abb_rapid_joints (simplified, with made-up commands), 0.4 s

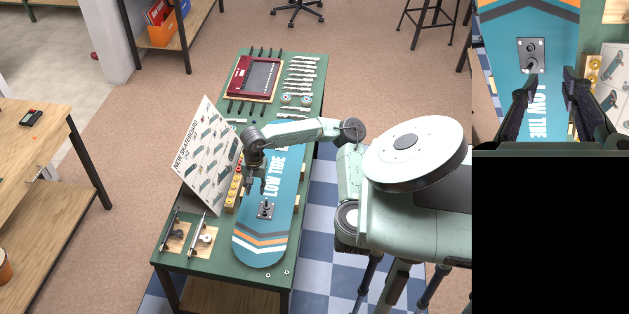R joints 87 109 -65 116 -61 102 -53, 577 -149 160, 0 1 -100, 100 -1 0, 37. Torso joints 601. Base. Camera 336 786 1346, 21 -66 -72, -97 -24 -7
MoveAbsJ [86.7,109.4,-65.5,115.5,-61.1,101.8,-53.3], v10, fine, tool0;
g_MoveTo 37.4;
Set_torso [601.4];
Set_base [0.0,0.0,0.0];

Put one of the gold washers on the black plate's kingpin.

MoveAbsJ [75.2,108.0,-75.1,104.5,-68.5,98.8,-56.2], v300, fine, tool0;
g_MoveTo 39.6;
Set_base [0.0,-0.2,0.0];
